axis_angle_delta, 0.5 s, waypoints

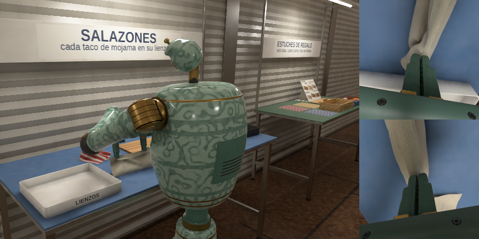R 470 -76 96, -12 -1 -99, 99 1 -12, 2. L 472 97 96, -12 0 -99, -99 -2 12, 2. Base. Camera -770 867 643, 70 -68 -24, -69 -72 2

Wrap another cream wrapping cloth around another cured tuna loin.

right position: 2.7 0.1 -4.1; rotation: 0.02 1.00 -0.04 8.1; gripper: 0.0
left position: 2.7 0.1 -4.0; rotation: -0.01 1.00 -0.01 7.9; gripper: 0.0
base: 0.0 0.0 0.0
